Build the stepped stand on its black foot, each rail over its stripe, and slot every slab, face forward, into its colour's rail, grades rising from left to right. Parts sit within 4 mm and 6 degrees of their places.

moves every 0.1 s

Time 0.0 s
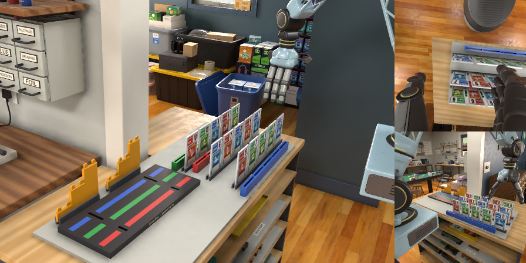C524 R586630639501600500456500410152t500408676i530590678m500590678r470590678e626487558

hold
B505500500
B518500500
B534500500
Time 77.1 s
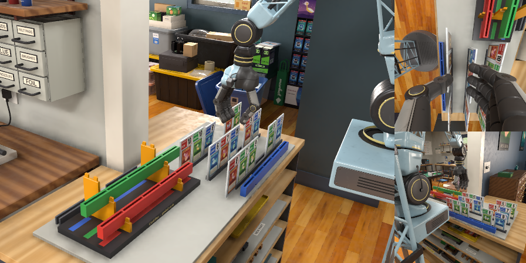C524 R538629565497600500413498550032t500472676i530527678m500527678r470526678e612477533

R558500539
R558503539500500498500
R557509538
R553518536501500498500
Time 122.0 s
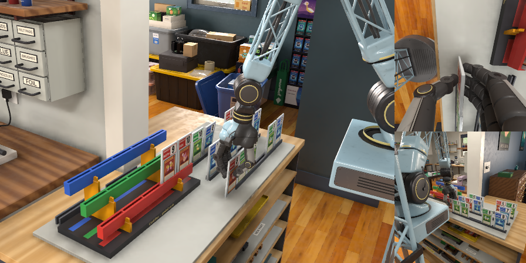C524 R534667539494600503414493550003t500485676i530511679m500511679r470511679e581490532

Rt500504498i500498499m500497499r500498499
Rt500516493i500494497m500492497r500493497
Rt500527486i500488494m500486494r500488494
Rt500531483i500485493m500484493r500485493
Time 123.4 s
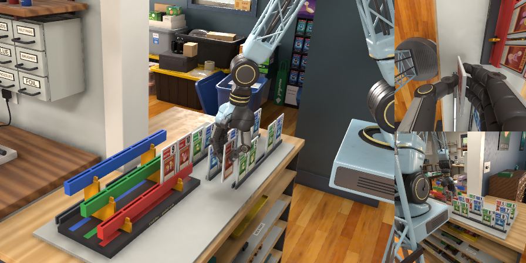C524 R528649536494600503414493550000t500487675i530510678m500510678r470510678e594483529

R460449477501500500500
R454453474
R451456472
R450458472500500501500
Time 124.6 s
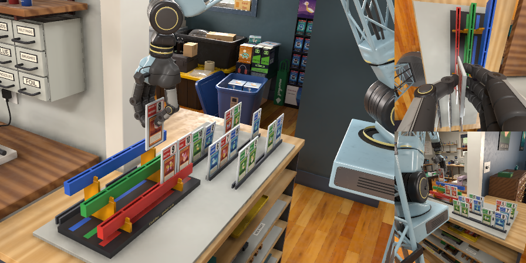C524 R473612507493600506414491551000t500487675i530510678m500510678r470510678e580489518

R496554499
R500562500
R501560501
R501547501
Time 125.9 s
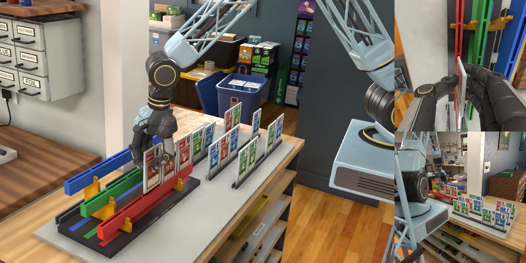C524 R472646507492600506414490551000t500487675i530510678m500510678r470510678e564500516

hold
R500501499
R499502499499500499500
R499503499
R499504500
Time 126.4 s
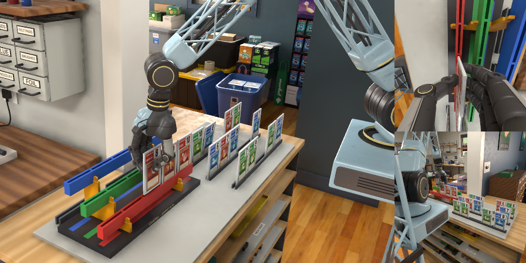C524 R472648506493600505414492551000t500487675i530510678m500510678r470510678e563501516

R500505499
R500505500
R500505501
R500505501
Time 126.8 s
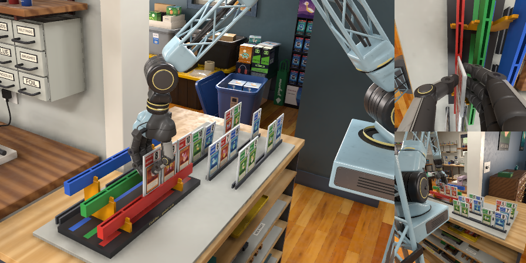C524 R472650506493600505414491551000t500487675i530510678m500510678r470510678e562502516

R501505500
R501505500
R500504500
R500505500
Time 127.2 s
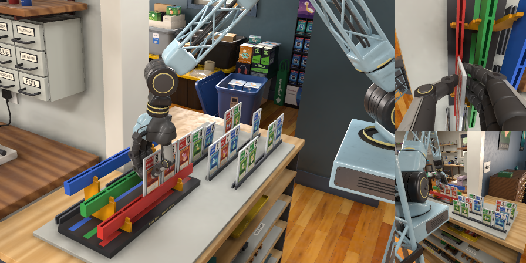C524 R472652506493600505414492551000t500487675i530510678m500510678r470510678e561503516

R500505500
R500504500
R500502500
hold
hold
R500500500
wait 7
Rt500520491i500489496m500488495r500488495
Rt500506498i500497499m500496499r500496499
Rt500499500i500501500m500501500r500501500
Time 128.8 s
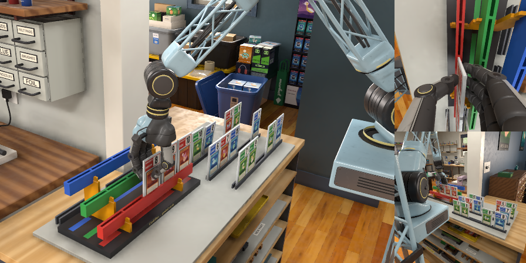C524 R472653506493600505414491551002t500486676i530511678m500511679r470511679e560504516

hold
Rt500500499m500501499r500501499
Rt500500499i500501500
Rt500497500i500503500m500503500r500503500
Rt500494500i500506500m500506500r500506500
Rt500494500
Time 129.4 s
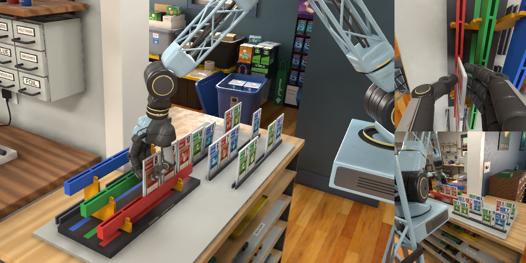C524 R472653506493600505414492551008t500483675i530514678m500514678r470515678e560504516

Rt500497500i500503500r500503500
Rm500501500
Rt500501500
hold
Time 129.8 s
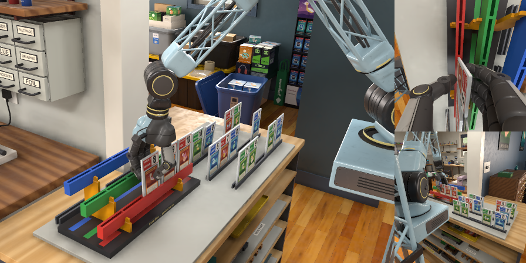C524 R472653506493600505414491551015t500480675i530517678m500518678r470518678e560504516

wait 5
R502500500
R503501499
R503501499
R502501499
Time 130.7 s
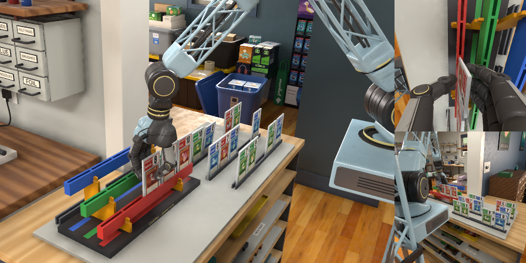C524 R472654506493600505414491551014t500480675i530517678m500518678r470518678e560504515

hold
hold
hold
hold
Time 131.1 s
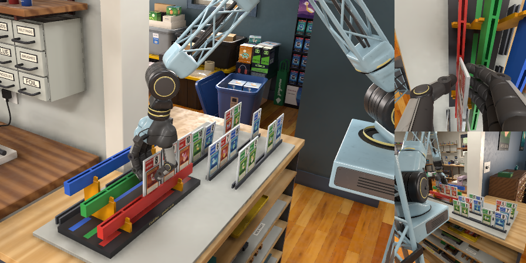C524 R473654506493600505414491551014t500480675i530517678m500518678r470518678e560504515

R499500501
R498500502
hold
R499499501
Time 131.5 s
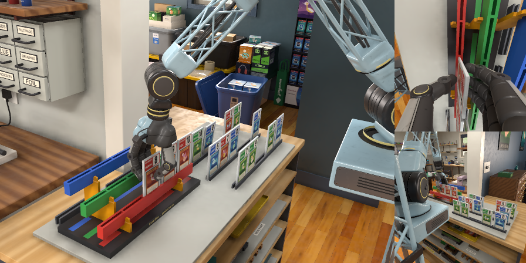C524 R472654506493600505414492551014t500480675i530517678m500518678r470518678e560504516

hold
hold
hold
R500500500
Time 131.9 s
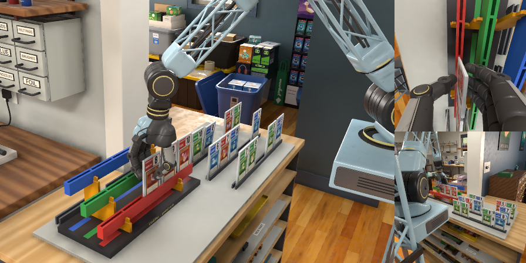C524 R472654506493600505414491551014t500480675i530517678m500518678r470518678e560504516

hold
hold
hold
R500498500t500499500i500501500m500501500r500501500
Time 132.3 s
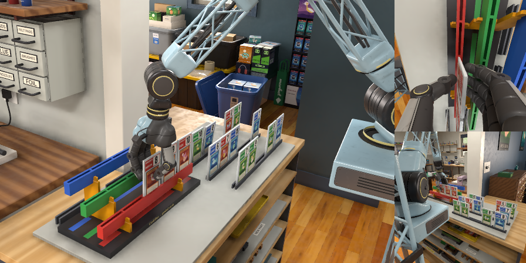C524 R472654506493600505414491551014t500480675i530517678m500518678r470518678e560504516

R500488500t500496500i500504500m500504500r500504500
R501476501
R502460502
R504450506
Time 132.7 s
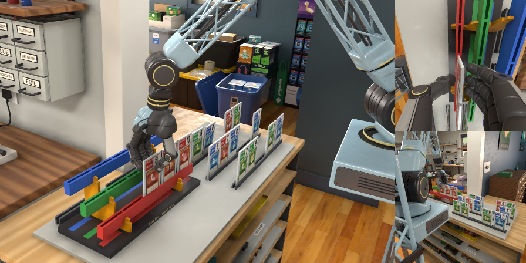C524 R472644506493600505414491551021t500477675i530521678m500521678r470521678e565500516

R513451519
R525461534
R535474548
R539484554500499499500
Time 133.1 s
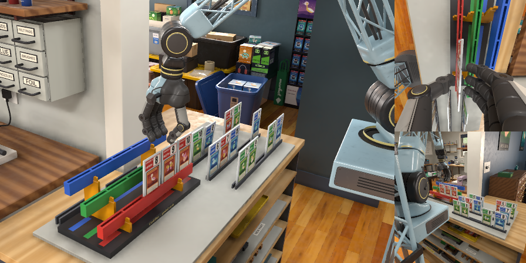C524 R481627519492600505414491551022t500477675i530521678m500522678r470521678e581489522

R541492557
R541497558
R542500558500500499500
R542502557
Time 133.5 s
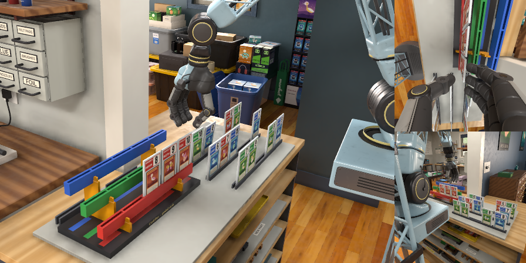C524 R500625543493600504414492550022t500476675i530521678m500522678r470521678e595483529

R542505557500500499500
R541509556
R540514556500500499500
R538521554
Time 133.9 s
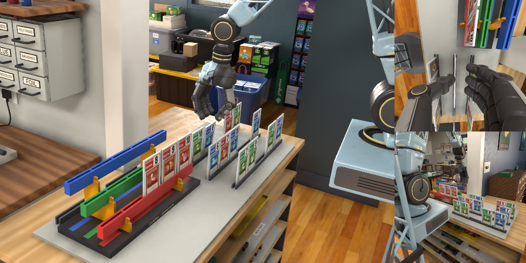C524 R518629566493600504414492550022t500476675i530521678m500522678r470521678e603480536

R533531546500500499500
R526538535
R515536521
R506528508
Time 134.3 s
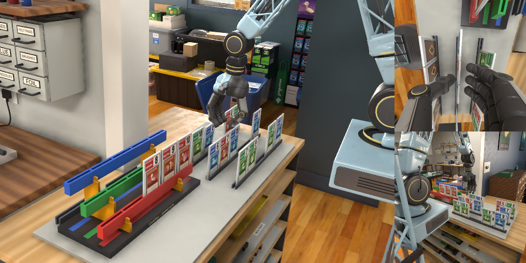C524 R529643581494600503414493550022t500476675i530521678m500522678r470521678e599483545

R501516501
R500507500
R500502500
hold
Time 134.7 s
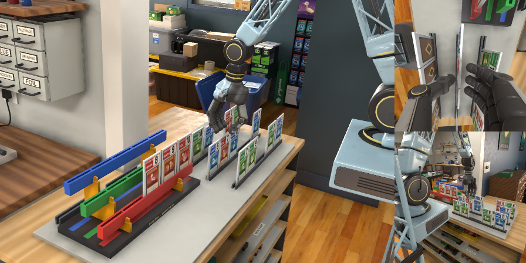C524 R530647581494600503414493550022t500476675i530521678m500522678r470521678e595485547

hold
hold
R500510500
R500523500500501500500t500501500i500498500m500499500r500498500
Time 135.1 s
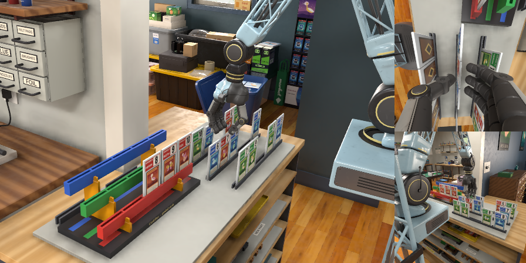C524 R530649581494600503414493550022t500476675i530521678m500522678r470521678e594485547

R500536500t500504500i500495500m500495500r500495500
R499540500
R500535500t500501500i500499500m500499500r500499500
R500524500t500506498i500496499m500497499r500497499
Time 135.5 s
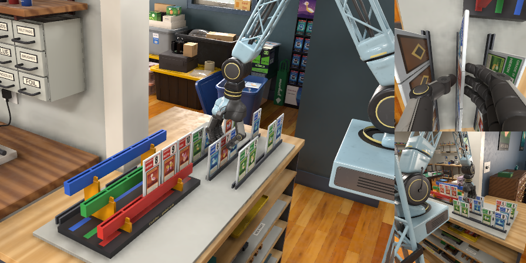C524 R530664581494600503414494551015t500479675i530517678m500518678r470517678e583493553

R500512500t500500501i500498500m500499500r500499500
Rt500503501i500495500m500496500r500495500
Rt500503501i500496500m500496500
Rt500504500i500495500m500496500r500495500
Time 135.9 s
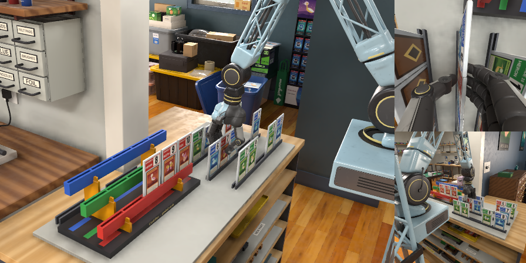C524 R529667581494600503414493551009t500482676i530513678m500515678r470514678e580495554

Rt500505500i500495500m500496500r500495500
Rt500505500i500495500m500496500r500495500
Rt500499500i500500499m500496500r500500499
Rt500499499i500500499m500495500r500501499
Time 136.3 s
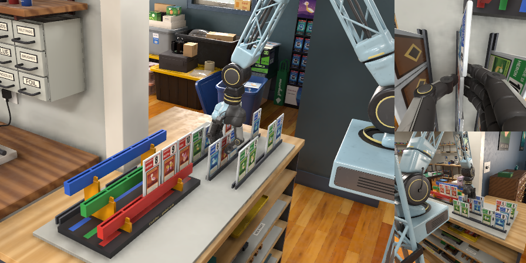C524 R530667581494600503414493551003t500484677i530510679m500511678r470511678e581494554

Rt500511496i500494498m500496499r500494498
Rt500523490i500488496m500492496r500488496
Rt500532483i500483493m500486493r500483493
Rm500485492
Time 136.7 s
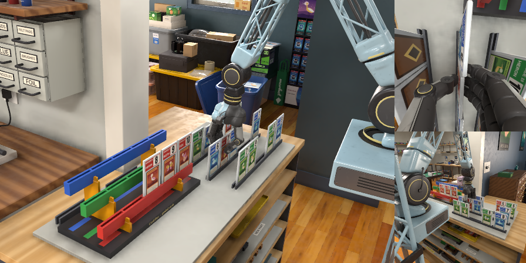C524 R529667581494600503414493551000t500486676i530509678m500510678r470510678e580495554

Ri500483492r500483492
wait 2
R501488500
R501474500
R501456500
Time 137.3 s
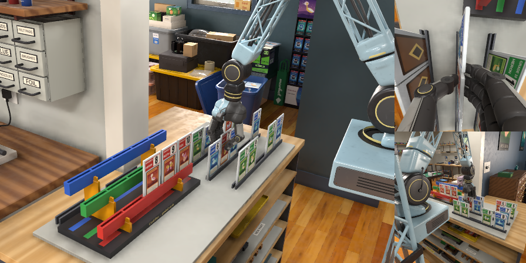C524 R530662581494600504414493551000t500487676i530509678m500510678r470510678e584492552

R500444500
R500435500
R500431499
R500430499
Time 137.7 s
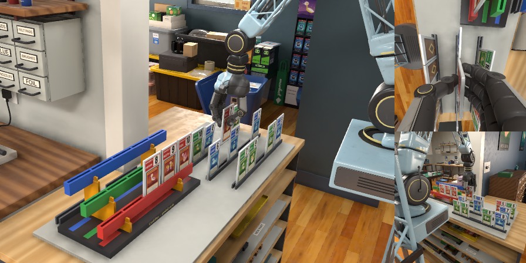C524 R530636581494600504414493551000t500487676i530509678m500510678r470510678e603481542

R499431499
R495436492
R488443482
R476456466
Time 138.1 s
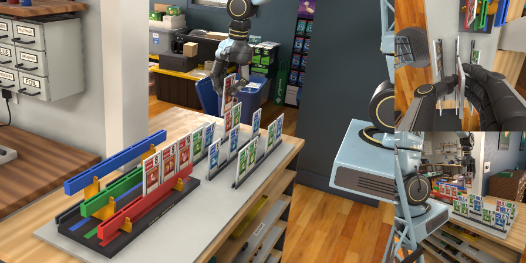C524 R527609578493600504414492551000t500487675i530509678m500510678r470510678e619476533

R467469453
R461482445
R460489443500500500500
R460494443
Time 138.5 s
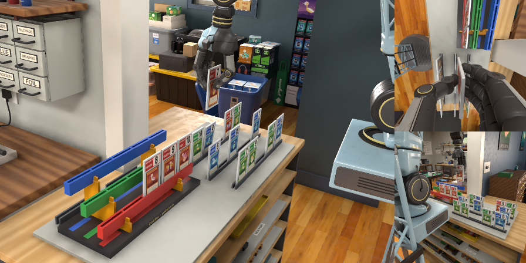C524 R511600557494600504414493551000t500487675i530509678m500510678r470510678e616476529

R460497443
R460500442500500501500
R460501442
R460501442
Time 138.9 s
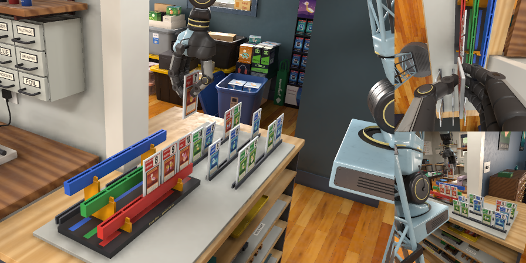C524 R494599533494600505414492551000t500487675i530509678m500510678r470510678e603479527

R460501443t500528484i500482492r500483492
R460503443
R461504443
R461508443500500501500
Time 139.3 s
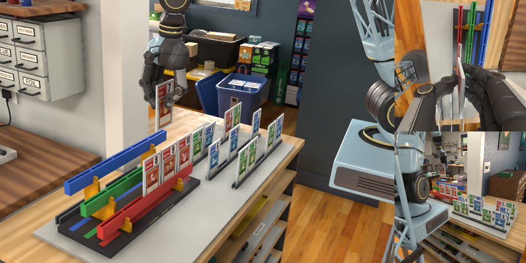C524 R476601509494600505414492551000t500487675i530509678m500509678r470510678e587486522

R462514445
R468525454
R476536467
R487549483
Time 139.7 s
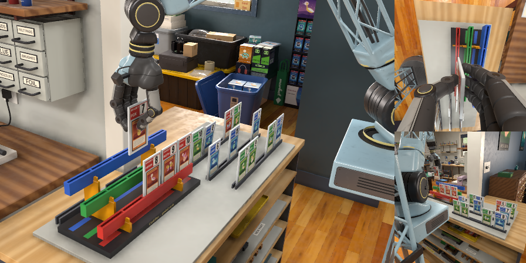C524 R462611489494600506414492551000t500487675i530509678m500509678r470510678e570496514

R496560495
R500565501
R501561503
R501547503e483515500
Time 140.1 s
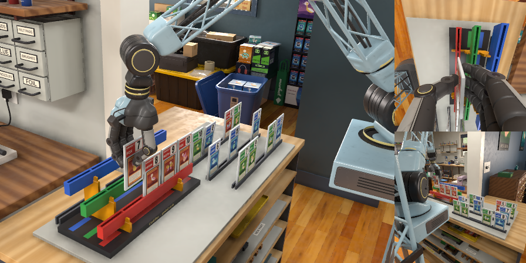C524 R461633488494600506414492551000t500487675i530509678m500509678r470510678e560505512

R501531502e489510501
R502517502e494505501
R501509501500500501500
R500504500
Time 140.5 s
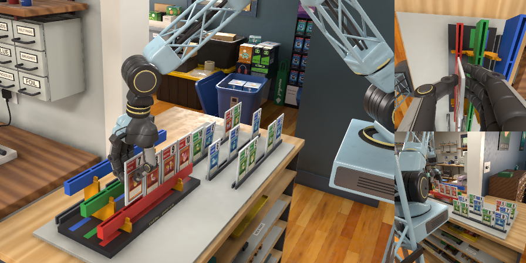C524 R461646488493600506414491551000t500487675i530509678m500509678r470510678e556508512

R500502500
hold
hold
hold
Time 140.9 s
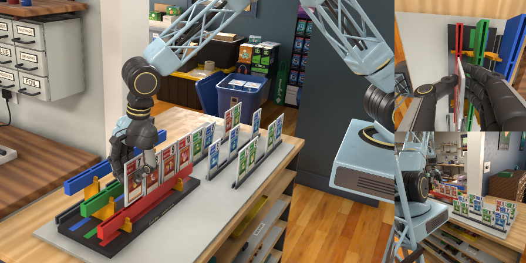C524 R461647488493600506414491551000t500487675i530509678m500509678r470510678e556508512

R500500500
R498501498499501499500
R497502497499502498500
R498503498t500528485i500482491m500486493r500482492
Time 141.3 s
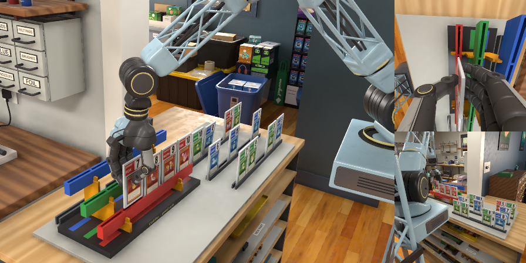C524 R460647487494600505415493552000t500487675i530509678m500509678r470510678e555509512

R500505500
R501505500
R500506500
R500505500
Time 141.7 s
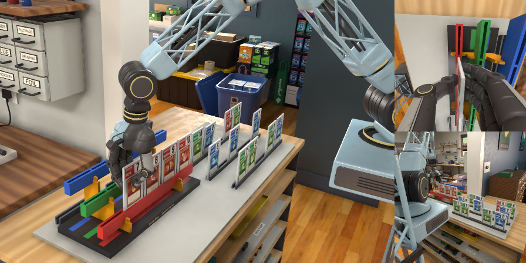C524 R460650487494600505415493552000t500487675i530509678m500509678r470510678e553510511

R500505501
R500505501
R500506500
R501505500
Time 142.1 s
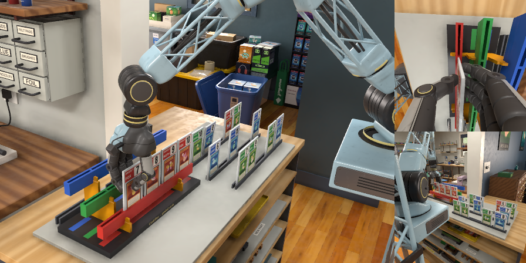C524 R460652487494600505415493552000t500487675i530509678m500509678r470510678e552511511

R501504500
R500504500
R500505500
hold
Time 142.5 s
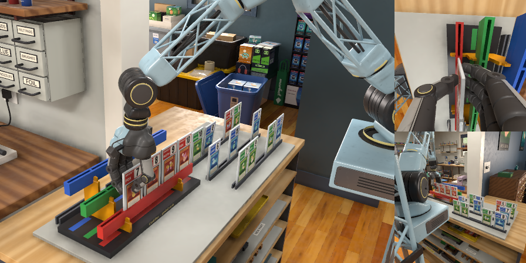C524 R460653487494600505415493552000t500487675i530509678m500509678r470510678e552512511

hold
hold
R500500500
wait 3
Rt500520491i500487494m500490496r500487494
Rt500506498i500496499m500497499r500496499
Rt500499500i500501500m500501500r500501500
hold
Rt500500499m500501499
Rt500500499i500501500r500501500
Rt500497500i500503500m500503500r500503500
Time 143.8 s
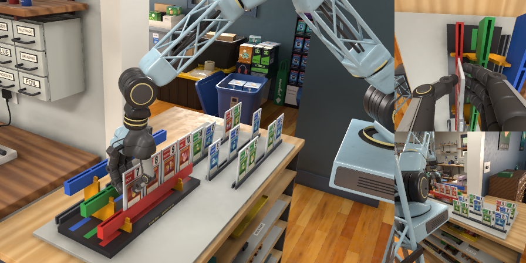C524 R460653487494600505415493552004t500484676i530511678m500512677r470512678e552512511

Rt500495500i500507500m500505501r500506500
Rt500494500
Rt500498500m500504500
Rm500502500r500501500
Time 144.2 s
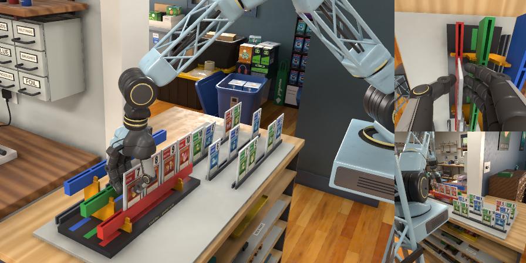C524 R460654487494600505415493552014t500479676i530517678m500517678r470518678e552512511

hold
hold
hold
hold
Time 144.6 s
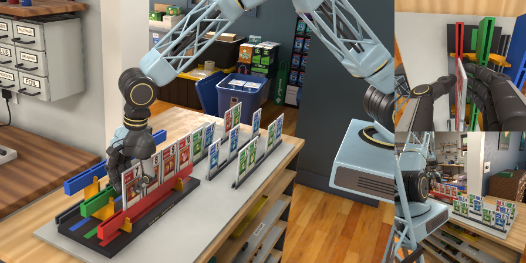C524 R460654487494600505415493552014t500480676i530518678m500517678r470518678e552512511

hold
hold
hold
hold
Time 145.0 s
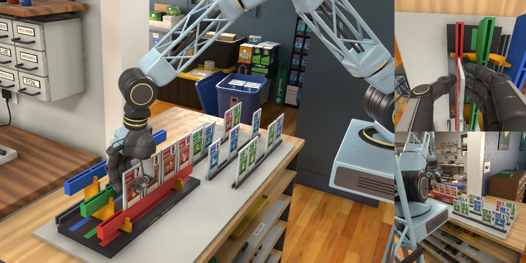C524 R460654487494600505415493552014t500480676i530518678m500517678r470518678e552512511

R500490500t500498500i500503500m500503500r500503500
R501477501t500496500i500504500m500504500r500504500
R501459501m500504500
R502447504
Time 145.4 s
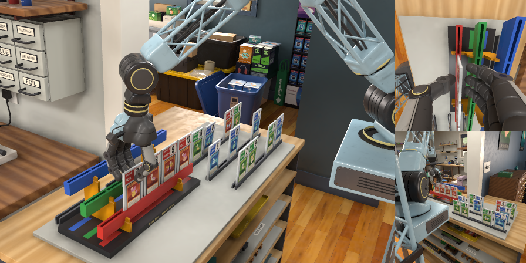C524 R460641487494600505415492552021t500477676i530521678m500521678r470521678e556508512

R508445516
R515451531
R521464546
R525476556
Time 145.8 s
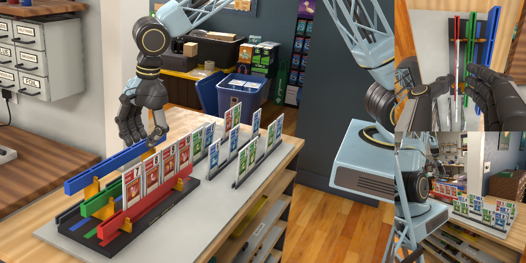C524 R467623502494600505415492552022t500476676i530521678m500522678r470521678e569497518

R528487562
R529493563
R529497563500499499500
R529500563
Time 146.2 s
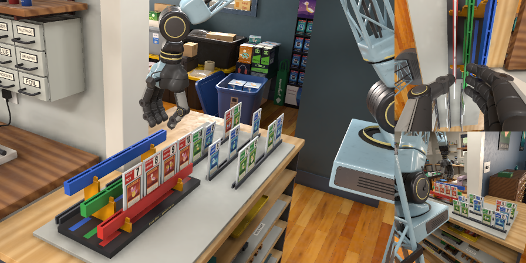C524 R480620528494600504415493552022t500476676i530521678m500522678r470521678e581489528

R529502563
R529503563
R528503563
R529503563
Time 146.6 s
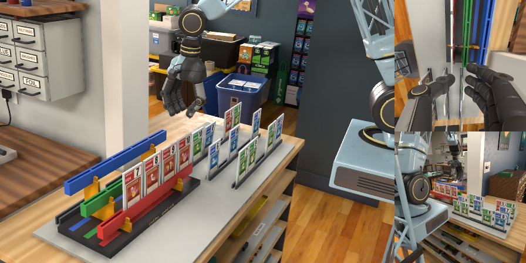C524 R491621551494600504415493552022t500476676i530521678m500522678r470521678e590485536

R529504563501499500500
R529504563
R529503563
R528503563500500500500
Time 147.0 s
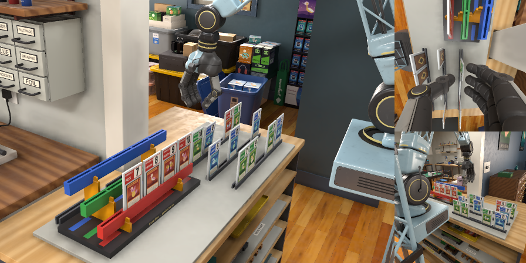C524 R506623580494600504414493551022t500476676i530521678m500522678r470521678e597484543

R529503563e510501524
R529504563
R529504563
R528505562
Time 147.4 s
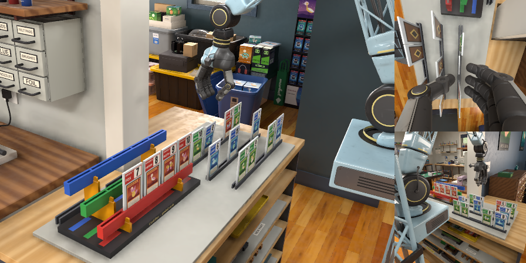C524 R519625607494600503414493551022t500476676i530521678m500522678r470521678e601484553

R528507563
R529510563500499500500
R528516561
R527522558
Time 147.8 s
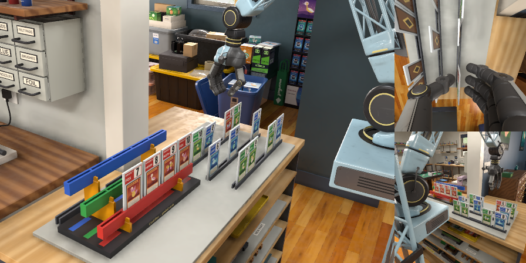C524 R532630633494600502414493550022t500476676i530521678m500522678r470521678e602488565

R522531549
R517537538
R510535522
R504527509
